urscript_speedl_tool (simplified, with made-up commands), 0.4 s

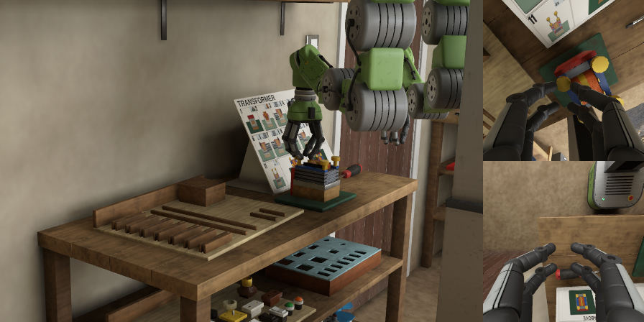R 489 401 2097, 0 100 0, -59 0 -81, 22, tips 18 -19 147, 18 19 147, -18 19 147, -18 -19 146. L 179 396 1843, 0 100 0, 93 0 37, 19, tips 18 17 147, 18 -18 146, -18 -14 146, -18 14 146. Base. Camera 536, 0 22 97, 100 -2 0

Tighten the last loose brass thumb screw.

right: speedl(in_tool([0.000, 0.000, 0.000, 0.00, 0.00, 0.00]), a=5)
right: rq_move(209)
right: set_thumb([0.000, 0.000, 0.000])
right: set_index([0.000, 0.000, 0.000])
right: set_middle([0.000, 0.000, 0.000])
right: set_ring([0.000, 0.000, 0.000])
left: speedl(in_tool([0.004, -0.018, 0.002, 0.00, 0.00, 0.98]), a=5)
left: rq_move(255)
left: set_thumb([0.000, -0.022, -0.005])
left: set_index([0.000, 0.028, -0.006])
left: set_middle([0.000, 0.013, -0.007])
left: set_ring([0.000, -0.013, -0.007])
set_base([0.000, 0.000, 0.000])
